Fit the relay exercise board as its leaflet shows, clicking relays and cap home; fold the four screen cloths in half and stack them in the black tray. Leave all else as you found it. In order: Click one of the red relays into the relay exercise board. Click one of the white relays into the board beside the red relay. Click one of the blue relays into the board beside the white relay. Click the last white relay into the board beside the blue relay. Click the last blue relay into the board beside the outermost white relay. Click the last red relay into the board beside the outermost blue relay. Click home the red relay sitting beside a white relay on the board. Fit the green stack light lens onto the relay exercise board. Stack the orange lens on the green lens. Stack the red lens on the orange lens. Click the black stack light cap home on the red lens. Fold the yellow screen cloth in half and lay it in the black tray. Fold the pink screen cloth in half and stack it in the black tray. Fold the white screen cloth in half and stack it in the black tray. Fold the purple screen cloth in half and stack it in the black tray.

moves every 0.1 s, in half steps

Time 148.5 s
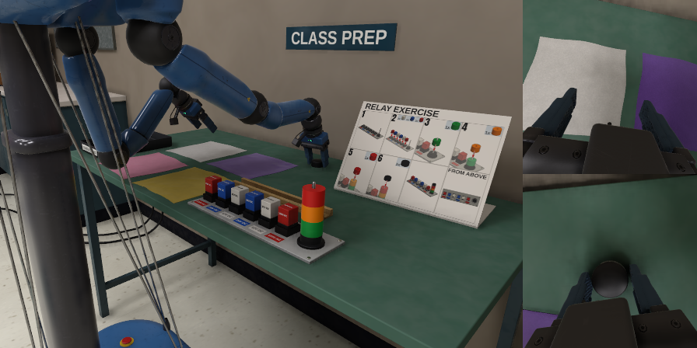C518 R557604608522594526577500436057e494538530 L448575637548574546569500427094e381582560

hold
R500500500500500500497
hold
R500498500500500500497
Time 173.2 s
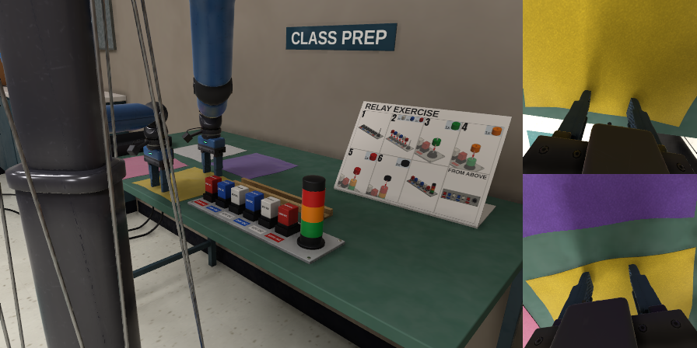C518 R460604575500600500569500427055e471520500 L423604540500600500568500427055e378532475

R497508502 L497506500
R497508502 L497508500500498500500
R498506501 L500506500
L500506500500500500497
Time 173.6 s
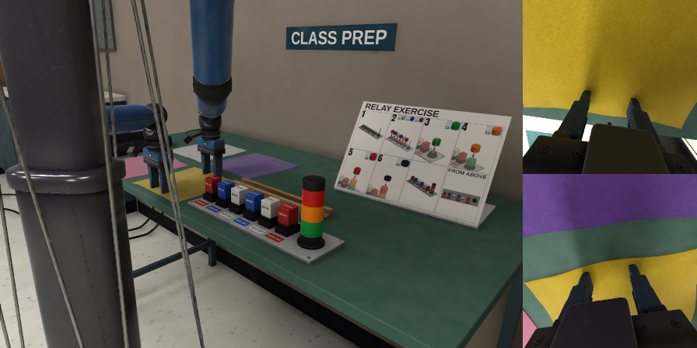C518 R459605575500600500569500427055e471519501 L422605540500600500569500428055e378532475

L500506500500500500496
R500506500 L500506500500500500509
hold
hold
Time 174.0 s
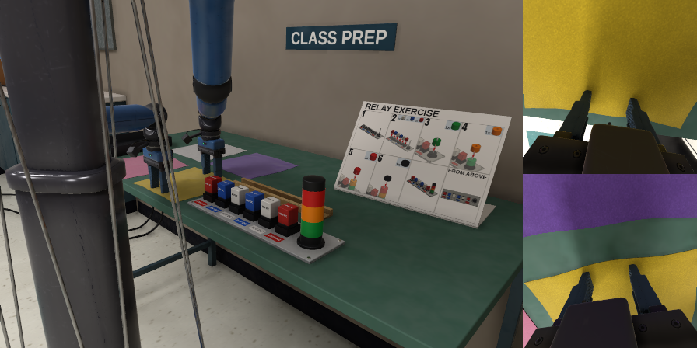C518 R459605575500600500569500427055e471519501 L422605540500600500569500427053e378532475

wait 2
R500504500500500500490 L500504500500500500492
R500504500500500500490 L500504500500500500490
R498504501500500500490 L500502500500500500490
hold
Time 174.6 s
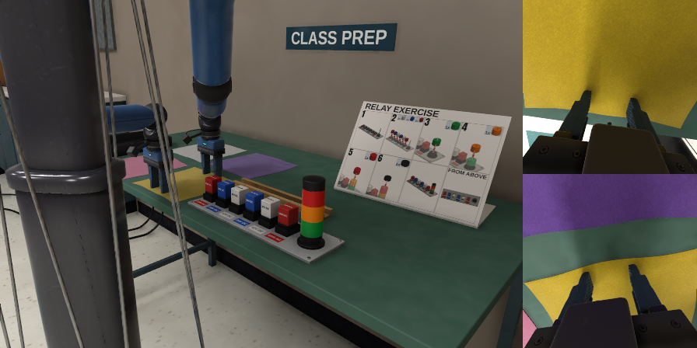C518 R459605575501600500569500427051e471519501 L423605540500600500569500427047e378532475

hold
R500504500498500501494 L498502501500500500496
hold
hold
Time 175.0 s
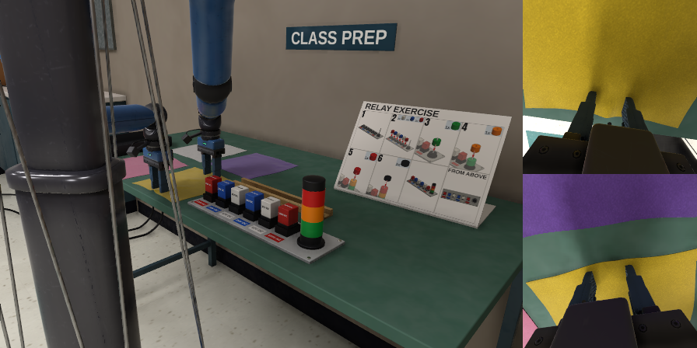C518 R459605575500600500569500427042e471519501 L422605540500600500569500427040e378532475

hold
hold
hold
R502504499500500500492 L500504500500500500492
hold
